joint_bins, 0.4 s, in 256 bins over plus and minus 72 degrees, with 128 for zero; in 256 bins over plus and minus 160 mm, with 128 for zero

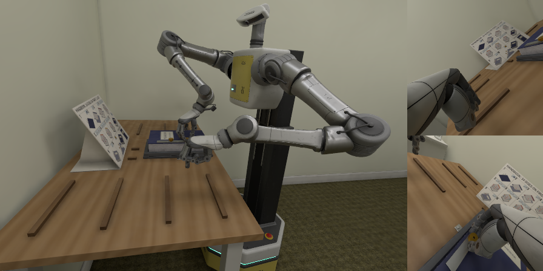R joints 105 15 -111 125 -134 74 -43, 398 28 845, -1 0 -100, 98 18 -1, 16, tips 16 35 134, 25 67 135, 7 67 134, -11 44 70. L joints -21 62 -11 135 22 -32 32, 469 365 863, 35 -13 -93, -87 32 -38, 0, tips 22 -47 87, 19 -52 134, 6 -47 80, -11 -43 72. Torso joints 709. Base. Camera 619 976 1180, -29 -90 -31, -95 29 6

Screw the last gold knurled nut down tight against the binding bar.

119 120 138 109 160 154 159 0 128 130 128 128 127 127 128 126 128 128 128 126 128 128 128 128 128 128 128 0 128 128 128 128 128 128 128 128 128 128 128 128 128 128 128 128
